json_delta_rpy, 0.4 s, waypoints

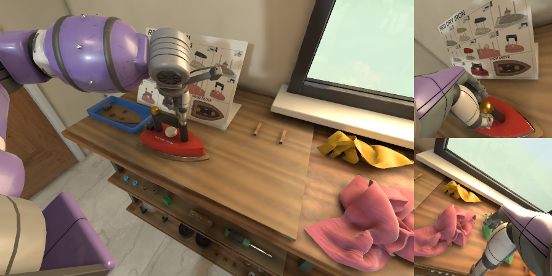R 462 -202 218, 0 0 -100, 100 0 0, 96, tips 15 -12 123, 21 106 124, 4 106 125, -13 107 122. L 448 383 149, 1 -1 -100, -57 -82 0, 32, tips 15 -23 124, 23 -70 126, 7 -70 125, -10 -40 66. Base. Head 41 43. Camera 175 54 458, 55 48 -68, 65 -76 0

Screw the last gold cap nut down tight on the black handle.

{"right": {"position": {"x": 0.1, "y": -0.2, "z": -0.1}, "rotation": {"roll": 0.0, "pitch": 0.1, "yaw": 0.0}}, "left": {"position": {"x": -1.3, "y": -0.1, "z": -1.2}, "rotation": {"roll": 0.8, "pitch": 0.4, "yaw": 41.9}, "grip": 0.19, "thumb": {"thumb_x": 0.1, "thumb_y": -6.2, "thumb_z": 0.0}, "index": {"index_x": 0.0, "index_y": 10.2, "index_z": 0.1}, "middle": {"middle_x": 0.0, "middle_y": 8.4, "middle_z": 0.0}, "ring": {"ring_x": 0.0, "ring_y": 0.2, "ring_z": -0.2}}, "head": {"pan": -0.1, "tilt": 0.0}}
